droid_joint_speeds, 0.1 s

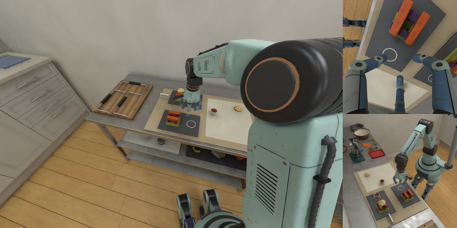R joints -4 16 91 -1 62 26, 489 37 108, -1 1 -100, 93 -37 -1, 63, tips 0 -40 147, 34 20 147, -34 20 147. Torso joints 153. Base. Camera 60 199 581, 66 -9 -75, -14 -99 0

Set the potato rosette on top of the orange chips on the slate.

[0.49, 0.11, -0.13, 0.15, 0.04, -0.58, 0.55, 0.000, 0.000, 0.000, 0.000, 0.000, 0.000, 0.000, 0.000, 0.000, 0.000, 0.000, 0.000, 0.00]
